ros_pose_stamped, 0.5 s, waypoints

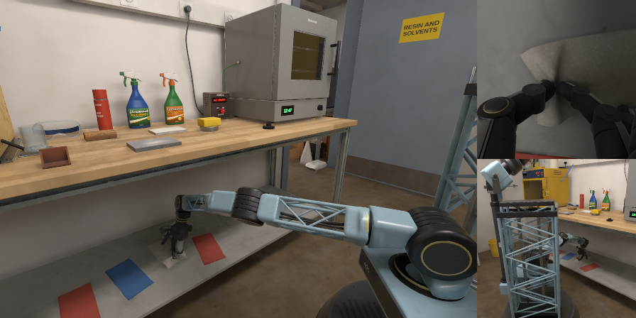R 933 -394 237, 22 16 -96, 62 -79 1, 0, tips 0 -14 176, 30 106 171, 0 8 179, -30 99 175. Camera 494 541 1053, 11 -95 -30, -99 -11 0
pose: {position: {x: 0.9325, y: -0.3942, z: 0.2366}, orientation: {x: -0.936, y: -0.323, z: -0.132, w: 0.041}}
gripper: {position: 0.0000}
thumb: {thumb_x: 0.0000, thumb_y: -0.0138, thumb_z: 0.1761}
index: {index_x: 0.0303, index_y: 0.1058, index_z: 0.1714}
middle: {middle_x: 0.0000, middle_y: 0.0084, middle_z: 0.1790}
ring: {ring_x: -0.0303, ring_y: 0.0988, ring_z: 0.1750}

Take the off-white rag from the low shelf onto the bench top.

pose: {position: {x: 0.9325, y: -0.3951, z: 0.2620}, orientation: {x: -0.936, y: -0.323, z: -0.132, w: 0.040}}
gripper: {position: 0.0002}
thumb: {thumb_x: 0.0000, thumb_y: -0.0043, thumb_z: 0.1726}
index: {index_x: 0.0303, index_y: 0.0972, index_z: 0.1754}
middle: {middle_x: 0.0000, middle_y: -0.0065, middle_z: 0.1730}
ring: {ring_x: -0.0303, ring_y: 0.0956, ring_z: 0.1761}
